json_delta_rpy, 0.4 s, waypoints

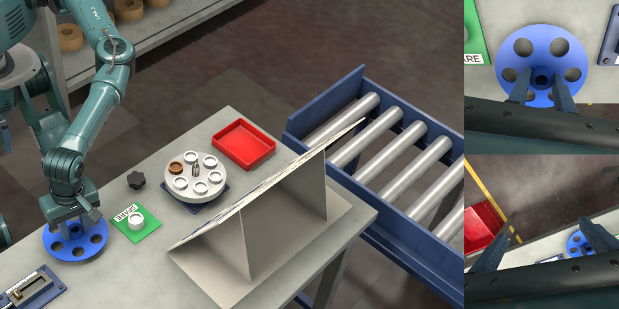R 394 -134 171, 0 0 -100, 0 100 0, 110. L 563 -15 33, -1 0 -100, -2 -100 0, 33. Base. Camera 1363 -247 1151, -53 43 -73, 56 83 7

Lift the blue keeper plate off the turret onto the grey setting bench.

{"left": {"position": {"x": 0.1, "y": 0.0, "z": -15.4}, "grip": 0.19}}
